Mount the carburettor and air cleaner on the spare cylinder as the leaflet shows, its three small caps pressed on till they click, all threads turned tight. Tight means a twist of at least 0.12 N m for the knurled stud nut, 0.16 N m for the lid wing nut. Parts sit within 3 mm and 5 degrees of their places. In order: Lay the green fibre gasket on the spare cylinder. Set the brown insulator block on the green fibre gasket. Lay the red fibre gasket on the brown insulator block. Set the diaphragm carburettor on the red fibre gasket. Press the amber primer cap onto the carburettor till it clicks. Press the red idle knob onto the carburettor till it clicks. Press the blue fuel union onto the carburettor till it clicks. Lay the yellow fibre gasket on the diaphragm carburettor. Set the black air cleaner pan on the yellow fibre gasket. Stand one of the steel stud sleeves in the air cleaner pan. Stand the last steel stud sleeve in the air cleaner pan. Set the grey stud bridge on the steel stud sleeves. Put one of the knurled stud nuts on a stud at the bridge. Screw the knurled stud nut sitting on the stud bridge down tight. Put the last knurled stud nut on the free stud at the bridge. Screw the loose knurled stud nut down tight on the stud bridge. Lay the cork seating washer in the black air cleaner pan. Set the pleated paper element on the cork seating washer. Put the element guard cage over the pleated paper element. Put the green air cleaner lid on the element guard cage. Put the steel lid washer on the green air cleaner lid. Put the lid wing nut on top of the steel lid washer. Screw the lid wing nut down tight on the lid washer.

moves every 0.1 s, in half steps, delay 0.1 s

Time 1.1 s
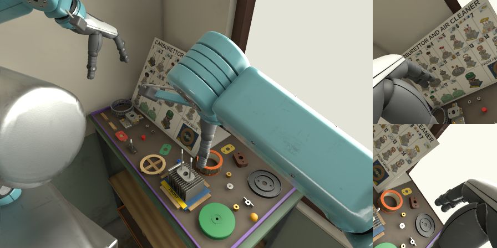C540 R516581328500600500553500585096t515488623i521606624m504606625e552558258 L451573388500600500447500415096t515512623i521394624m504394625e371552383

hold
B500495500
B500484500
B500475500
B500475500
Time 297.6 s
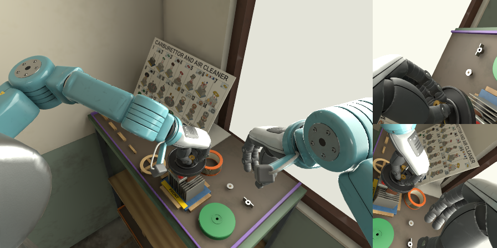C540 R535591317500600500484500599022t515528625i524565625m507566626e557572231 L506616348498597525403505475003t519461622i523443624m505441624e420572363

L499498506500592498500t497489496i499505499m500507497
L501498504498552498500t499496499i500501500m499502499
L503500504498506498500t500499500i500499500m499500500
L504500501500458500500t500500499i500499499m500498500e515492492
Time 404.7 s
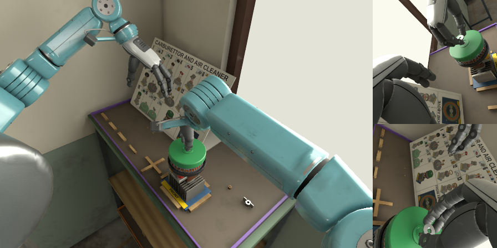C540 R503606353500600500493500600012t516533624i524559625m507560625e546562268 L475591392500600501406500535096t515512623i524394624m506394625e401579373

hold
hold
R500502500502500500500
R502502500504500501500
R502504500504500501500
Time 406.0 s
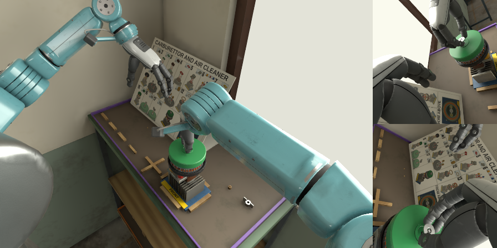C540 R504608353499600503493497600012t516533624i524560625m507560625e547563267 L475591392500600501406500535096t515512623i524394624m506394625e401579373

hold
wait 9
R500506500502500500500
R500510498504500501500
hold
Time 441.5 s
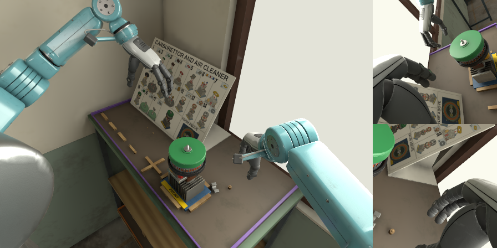C540 R544620347500600500501500600044t515517624i524577625m506576625e557576252 L475591392500600501406500535096t515512623i524394624m506394625e401579373

R500496500
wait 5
Rt500497501i499503501m500497499
Rt500489502i497513502m499484490
Rt500479501i495521501m499470470
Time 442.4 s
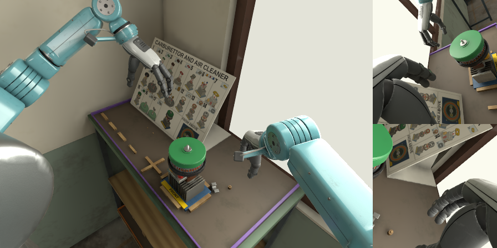C540 R544619347500600500501500600046t515516625i523579626m506575624e557576252 L475591392500600501406500535096t515512623i524394624m506394625e401579373

Rt501476498i493520498m500471460
Rt501481497i494516496m501485465
Rm501496478
hold
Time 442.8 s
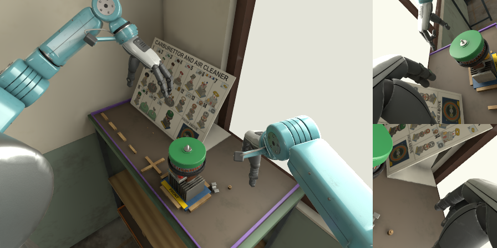C540 R544619347500600500501500600066t515490624i516600626m506544582e557576252 L475591392500600501406500535096t515512623i524394624m506394625e401579373

Rm500500495
hold
hold
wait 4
R493520505497496519500t500502501i500498501
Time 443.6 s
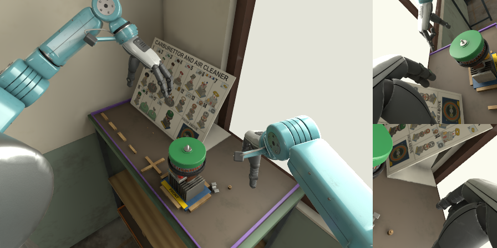C540 R544619347500600500501500600070t516488623i515602625m506544575e557576252 L475591392500600501406500535096t515512623i524394624m506394625e401579373

R484544513492490538500t500507501i500493500
R478560518492484552500t500511501i500489500
R475568518493482560500t500513501i500489500
R473572519494482562500t500511501i500489500
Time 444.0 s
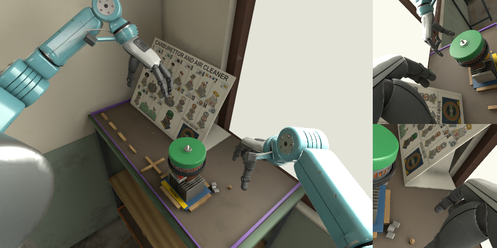C540 R539629350471595493492504600058t516495624i515592625m506544575e558583256 L475591392500600501406500535096t515512623i524394624m506394625e401579373

R473570519496484561500i500488500
R477562518498488553500t500503498i500489500
R482548513499490543500t500507499i500496500
R489526506500494524500t500509500i500495500
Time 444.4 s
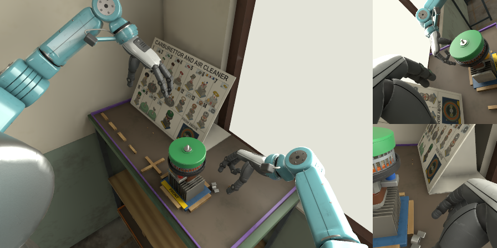C540 R532642353436575485479501598042t516505625i515579626m506544575e556601266 L475591392500600501406500535096t515512623i524394624m506394625e401579373

R496510501t500511500
Rt500501500
Rt500505500i501492499m500499498
Rt499502500i499500500m500499500
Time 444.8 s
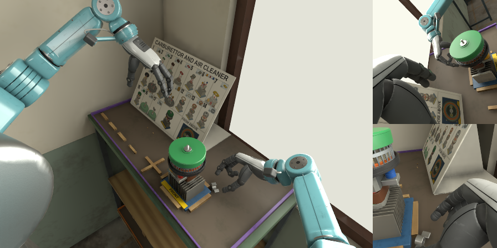C540 R531644353431571484478500597031t516513625i516575626m506544575e554606269 L475591392500600501406500535096t515512623i524394624m506394625e401579373

Rt499504500i499501500
Rt499503500m500500501
Rt500502500
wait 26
R486516498e502500498
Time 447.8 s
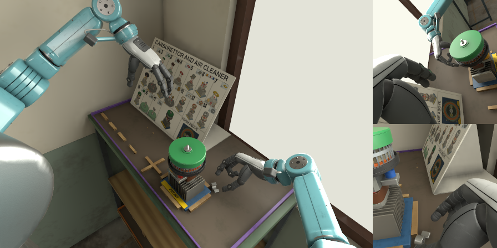C540 R531644353431571484478500597026t515518625i515575625m506543574e554606269 L475591392500600501406500535096t515512623i524394624m506394625e401579373

R473532498500498500500
R479536497
R494532499
R500520500
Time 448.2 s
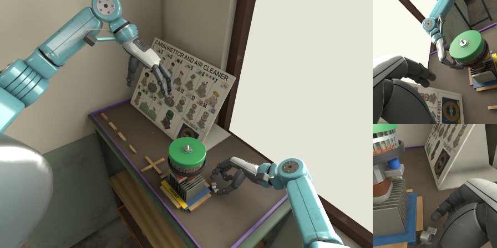C540 R527650353431571484477500597026t515518625i515575625m506543574e554607269 L475591392500600501406500535096t515512623i524394624m506394625e401579373

hold
hold
Rt499504500i500497500
Rt499506500i500495500
hold
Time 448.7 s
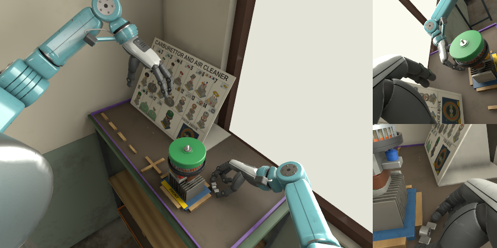C540 R527652353431571484477500597026t516518625i515575626m506543574e554608269 L475591392500600501406500535096t515512623i524394624m506394625e401579373

Rt499506500i500494500
Rt499506500i500494500
Rt499506500i500494500
Rt499503499i500497499
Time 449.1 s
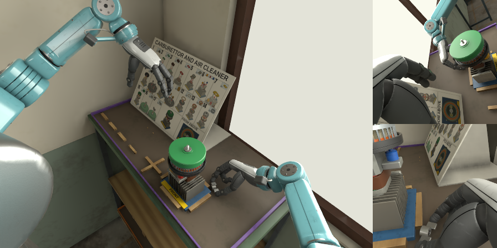C540 R527651353431571484477500597020t516522625i515571626m506543574e554608269 L475591392500600501406500535096t515512623i524394624m506394625e401579373

Rt499507498i500493498m500500498
Rt500508498i501491498m500500497
Rm500500497
Rm500500497
Rm500500497
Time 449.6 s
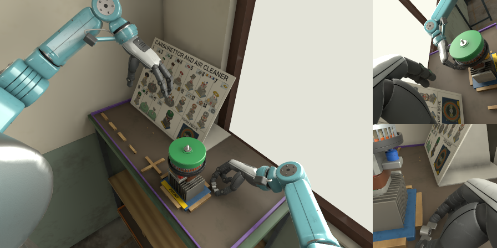C540 R527652353431571484477500597018t516523625i515570626m506543572e554609269 L475591392500600501406500535096t515512623i524394624m506394625e401579373

hold
Rt499508498m500500497
hold
Rm500500497
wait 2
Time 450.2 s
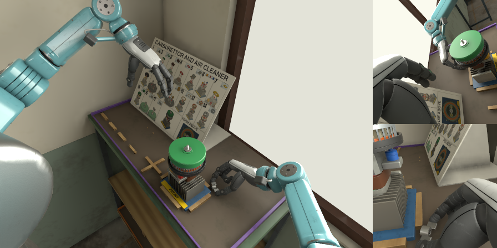C540 R527652353431571484477500597018t516523624i515570626m506543567e554609269 L475591392500600501406500535096t515512623i524394624m506394625e401579373

Rm500501498
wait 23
R497486496503500479500
R497472494510500458500
R498466488515500441500
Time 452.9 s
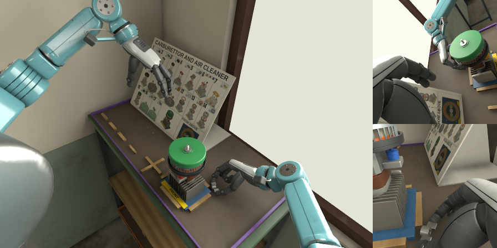C540 R527651353435575484477500597019t515523624i515570626m506544564e555607268 L475591392500600500406500535096t515512623i524394624m506394625e401579373

R499474480517500430500t502506499i501493498e517418457
R502482471519500426500t502507499
R505490465518500424500i501492498
R506498461516498425500
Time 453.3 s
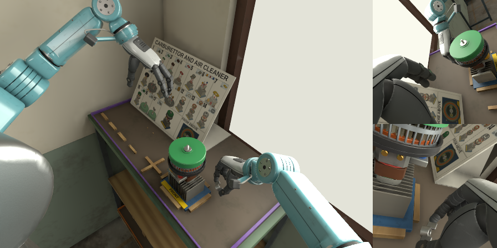C540 R529646349479598496477499597019t516523624i515570625m506544564e559590258 L475591392500600500406500535096t515512623i524394624m506394625e401579373

R508502458517498426500t500508499
R507508465519500426500
R504514473519500426500
R498518486518500432500
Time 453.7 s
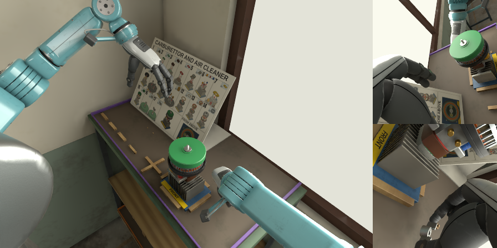C540 R533647341533594509476499597019t516523625i515569625m506544564e559582253 L475591392500600500406500535096t515512623i524394624m506394625e401579373

R497518494515500443500
R498512498509500466500
Rt500507499i500494499
R500502500t500506499m500500501
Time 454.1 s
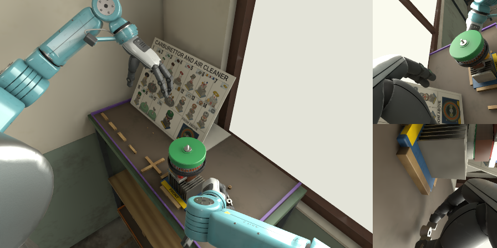C540 R533649339567572518476498597019t516523625i515569625m506544564e557586261 L475591392500600500406500535096t515512623i524394624m506394625e401579373

Rt500505499i500495499m500500502
hold
Rm500500502
Rm500500502
hold
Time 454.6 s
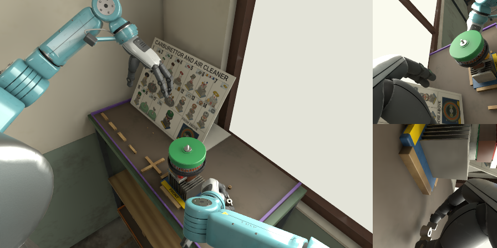C540 R533650339567572518476498597019t516523625i515570625m506544567e557586262 L475591392500600501406500535096t515512623i524394624m506394625e401579373

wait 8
R500500500500500498500
R500506500
R498514500500500498500
R500510500500500498500
R500504500
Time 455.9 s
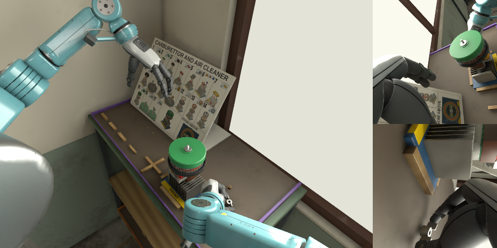C540 R533651339568571518476499597019t516523625i515570625m506544567e557587262 L475591392500600501406500535096t515512623i524394624m506394625e401579373

hold
hold
hold
hold
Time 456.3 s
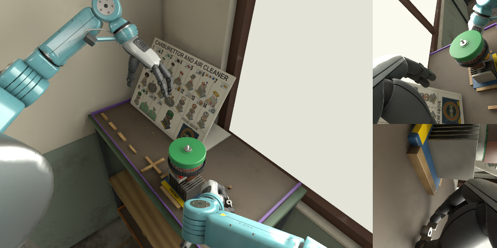C540 R533651339569571518476499597019t516523625i515570625m506544567e557588263 L475591392500600501406500535096t515512623i524394624m506394625e401579373

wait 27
Rt499505499
hold
hold
hold
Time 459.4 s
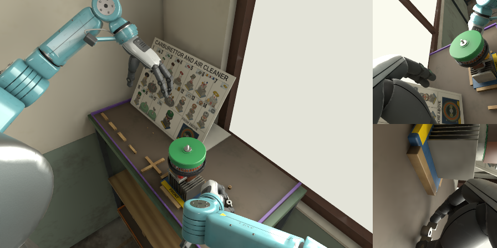C540 R533651339568571518476499597019t515523625i515570625m506544567e557588263 L475591392500600501406500535096t515512623i524394624m506394625e401579373

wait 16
Rt501506499
hold
hold
hold
hold
hold
hold
hold
hold
hold
hold
Rt501503500i501497500
Rt500501500i500499500
Rt500499500i500501500
Rt500498500i500501500
Rt500498500i500502500
Rt500497500i500503500
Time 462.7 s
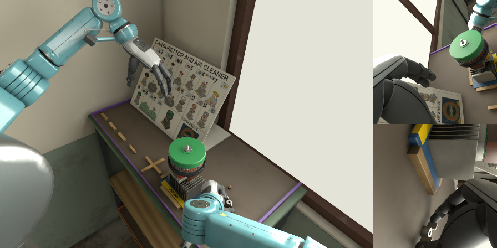C540 R533651339568571518476499597022t515521625i515572625m506544568e557588263 L475591392500600501406500535096t515512623i524394624m506394625e401579373

Rt500497500i500504500
Rm500499503
Rm500499505
hold
R500494500m500500503
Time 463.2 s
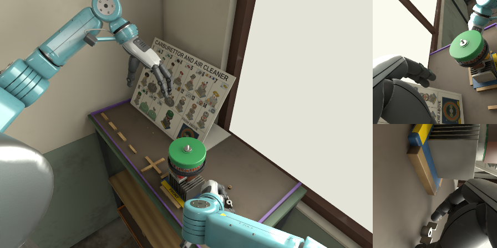C540 R533651339568571518476499597026t515518625i515575625m506543570e557588263 L475591392500600501406500535096t515512623i524394624m506394625e401579373

R500480500m500500502
R500470500
R500466500
R500472500
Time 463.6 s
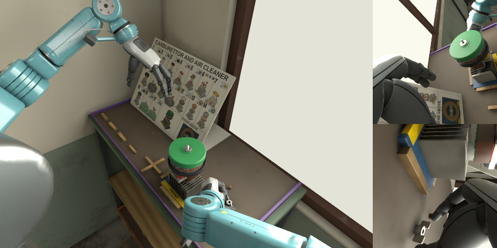C540 R533648339568571518475499597026t515518625i515576625m506543574e557586262 L475591392500600501406500535096t515512623i524394624m506394625e401579373

R500484500
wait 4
R500500500
hold
Rt500497500i501504501m500500504
Rt500489501i501511501m499503519
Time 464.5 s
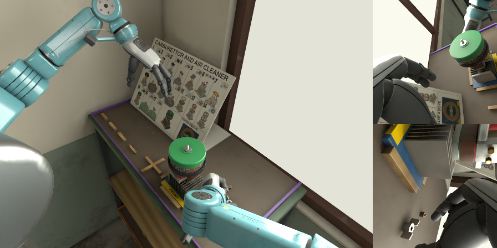C540 R533644339568571518476499597026t515518625i515576625m506543574e557584261 L475591392500600501406500535096t515512623i524394624m506394625e401579373

Rt500478500i506523500m498522541
Rt500474498i506522499m499548546
Rt500480497i506515498m501559531
Ri504509498m502542512
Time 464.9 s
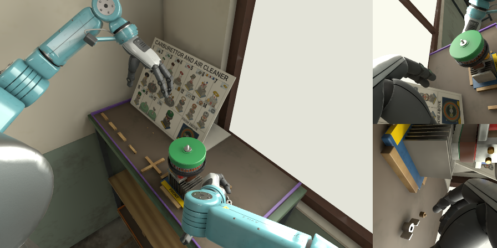C540 R533644339568571518476499597065t515499625i519596626m504561614e557584261 L475591392500600501406500535096t515512623i524394624m506394625e401579373

Rm502522500
hold
hold
hold
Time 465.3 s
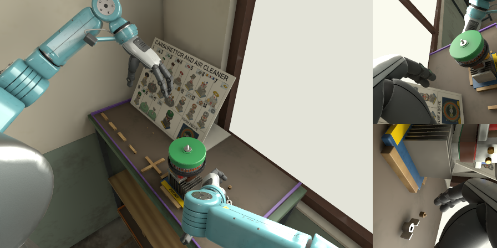C540 R533644339568571518476499597096t515488623i523605624m507605625e557584261 L475591392500600501406500535096t515512623i524394624m506394625e401579373

hold
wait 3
R512494502490498526500t500509501i500493501m500496500e507486467
R525486504480496554500t500515501i500488501m500490500e512478437
R531478503480496568500t500517501i500486500m500487500e511480431
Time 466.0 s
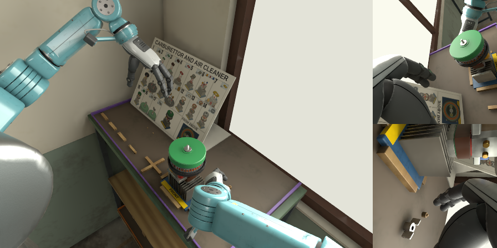C540 R535644340559580514475502597095t515492623i523601625m507604625e557583258 L475591392500600501406500535096t515512623i524394624m506394625e401579373

R529480505483496570500t500515500i500488500m500487500e509502452
R530480507485496569500t500514500i500488500m500487500e508520472
R527486506486494565500t500513500i500487500m500488500
R517490505492496540500t500505500i500488500m500488500
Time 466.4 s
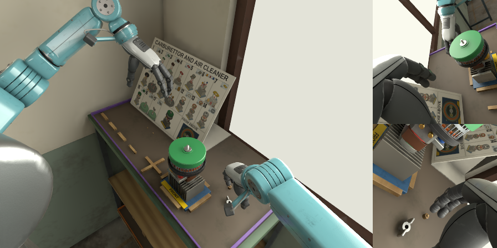C540 R539640340512599503471501596060t515511624i523585625m507587625e560582248 L475591392500600501406500535096t515512623i524394624m506394625e401579373

R504496501496498515500t500503500i500495500m500490500
Rt500502500i500497500m500495500
Rt500500501m500501500
Rt500504500i500497500m500499500
R500500500t500499500i501500500m499500500
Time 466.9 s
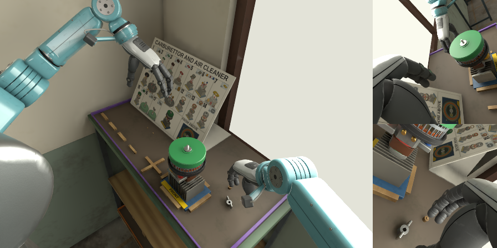C540 R540640341500600500469500595046t515516624i523576625m507578625e560585248 L475591392500600501406500535096t515512623i524394624m506394625e401579373

Rt500504500i500499500m500497500
Rt500501500i500501500
Rt500503500i500498500m500499500
Rt500499500i501500500
Rt500499500i500501500
Ri500501500
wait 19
R489516498500504500500
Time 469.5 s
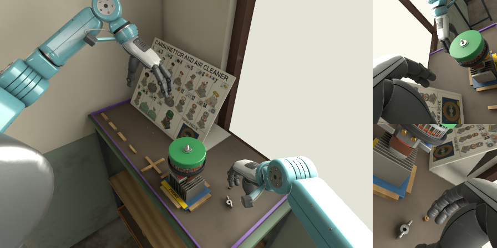C540 R540640341500600500469500595042t515518624i524575625m506576625e560585248 L475591392500600501406500535096t515512623i524394624m506394625e401579373

R479532493500506500500
R476540492500506500500
R481540493500506500500
R487534496500504500500
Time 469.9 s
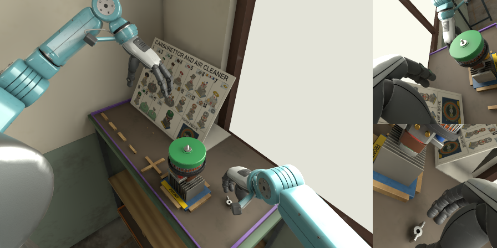C540 R536646339500600500473500596042t515518624i524575625m506576625e560586247 L475591392500600501406500535096t515512623i524394624m506394625e401579373

R496526499
R500514500
hold
R500500500
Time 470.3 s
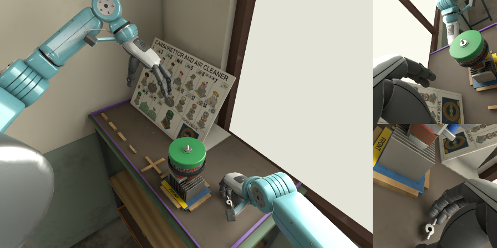C540 R535651339500600500474500597042t515518624i524575625m506576625e561588248 L475591392500600501406500535096t515512623i524394624m506394625e401579373

Rt500503500i500498500m500498500
Rt500505500i500495500m500496500
Rm500496500
Rt500504500i500496500m500496500
Rt500504500i500496500m500496500
Rt500504500i500496500m500496500
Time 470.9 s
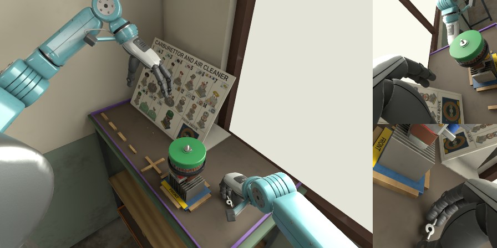C540 R535651339500600500474500597032t515523624i524570625m506571625e561588248 L475591392500600501406500535096t515512623i524394624m506394625e401579373

Rt500504500i500495500m500496500
Rt500504500i500495500m500496500
Rt500505500i500495500m500496500
Rt500505500i500495500m500496500
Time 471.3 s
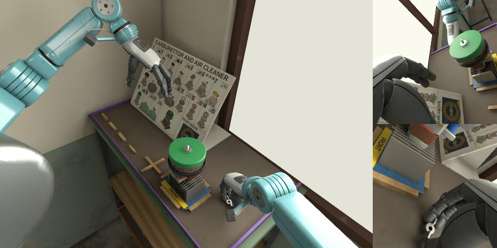C540 R535651339500600500474500597023t515527624i524565625m506566625e561588248 L475591392500600501406500535096t515512623i524394624m506394625e401579373

Rt500499500i500495500m500496500
Rt500499500i499500500m500496500
Rt500503499i499498499m501500500
Rt501511498i499497499m500499499
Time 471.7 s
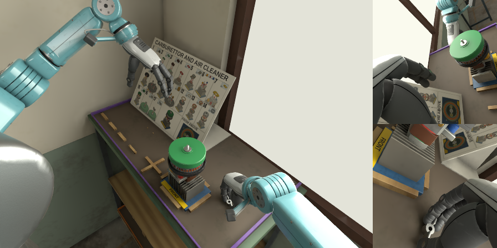C540 R535651339500600500474500597020t515527625i524562626m506562625e561588248 L475591392500600501406500535096t515512623i524394624m506394625e401579373

Rt501515496i499494498m500497498
hold
Ri499493498m500495498
Rt501511497
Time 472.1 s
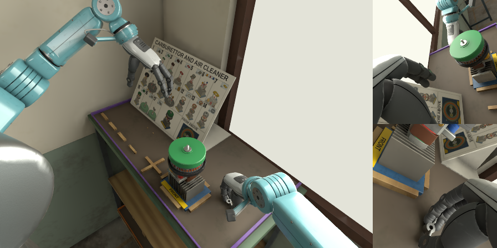C540 R535651339500600500474500597017t515531624i524563625m506563625e561588248 L475591392500600501406500535096t515512623i524394624m506394625e401579373

hold
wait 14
Rt502510497
hold
hold
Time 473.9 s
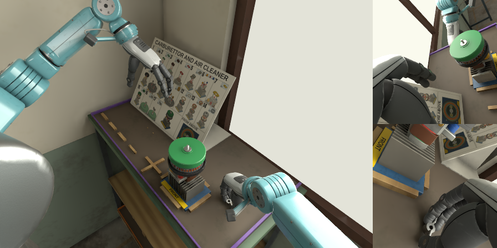C540 R535651339500600500474500597017t515530624i524562625m506563625e561588248 L475591392500600501406500535096t515512623i524394624m506394625e401579373

hold
hold
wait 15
R500474500
R500446500e497474494
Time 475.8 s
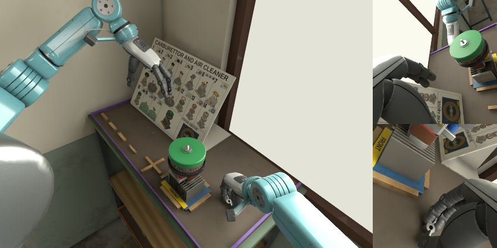C540 R535650339500600500474500597017t515530624i524562625m506563625e561588248 L475591392500600501406500535096t515512623i524394624m506394625e401579373

R498420500500502500500
R496406501500504500500
R490394504500504502500
R481390509500504502500e487452508
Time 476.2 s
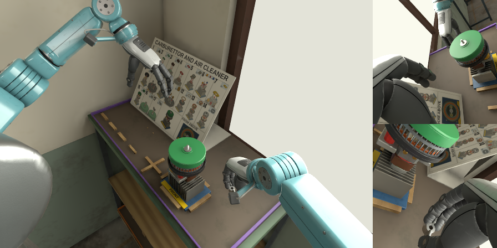C540 R535632339500600500476500597017t515530624i524562625m506563625e560582246 L475591392500600501406500535096t515512623i524394624m506394625e401579373

R466392514500506500500
R451400520500506500500
R433420527498506500500
R416438534500506500500e466446552
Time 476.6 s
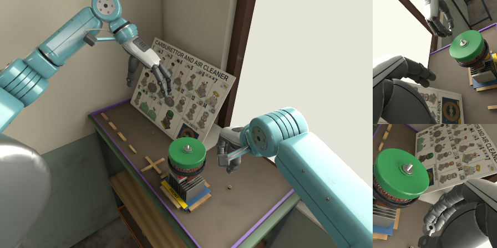C540 R526610342500600501480499598017t515530624i524562625m506563625e556572250 L475591392500600501406500535096t515512623i524394624m506394625e401579373

R409458537e462450555
R415476536500504502500e464462552
R435494526500504502500
R458508517
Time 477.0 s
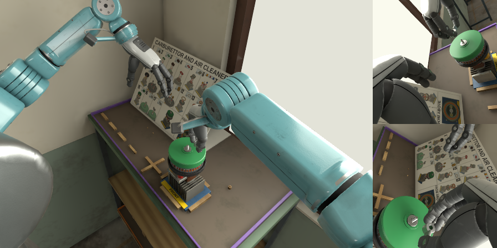C540 R508602350499600500484500599017t515530624i524562625m506563625e549561261 L475591392500600501406500535096t515512623i524394624m506394625e401579373

R481508507
R494504501
hold
hold
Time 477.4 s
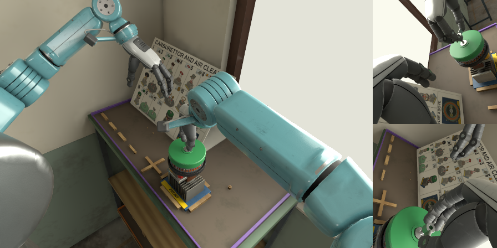C540 R504603351499600500484500599017t515530624i524562625m506563625e546560265 L475591392500600501406500535096t515512623i524394624m506394625e401579373

hold
hold
hold
R500500500500502500500
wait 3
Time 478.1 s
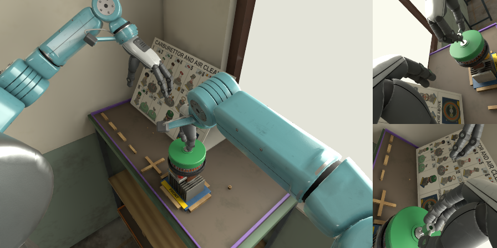C540 R504603351499600500485499599017t515530624i524562625m506563625e546560265 L475591392500600501406500535096t515512623i524394624m506394625e401579373

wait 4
R502502502496500503500
R503504504495500505500
R501508504
R500510500
